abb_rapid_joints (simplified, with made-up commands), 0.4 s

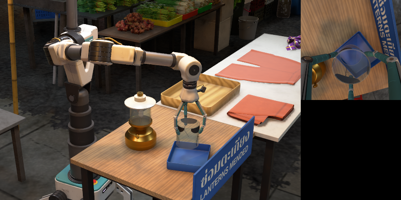R joints 111 28 -117 80 110 -76 103, 692 -179 142, 0 1 -100, 53 -85 -1, 93, tips 0 -52 199, 46 27 200, -46 27 200. Torso joints 326. Base. Camera 1296 -1847 1092, -39 82 -42, 90 43 0
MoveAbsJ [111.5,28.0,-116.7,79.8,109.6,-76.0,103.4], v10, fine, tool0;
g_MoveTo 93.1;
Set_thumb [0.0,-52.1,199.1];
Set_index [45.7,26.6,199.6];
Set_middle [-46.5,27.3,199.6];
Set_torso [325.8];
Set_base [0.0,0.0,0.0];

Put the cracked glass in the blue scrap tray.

MoveAbsJ [109.5,28.1,-116.8,74.1,109.2,-76.4,98.2], v100, fine, tool0;
g_MoveTo 77.7;
Set_thumb [0.0,-36.3,197.6];
Set_index [24.3,14.1,196.6];
Set_middle [-24.9,14.7,196.7];
Set_base [0.0,-0.1,0.0];
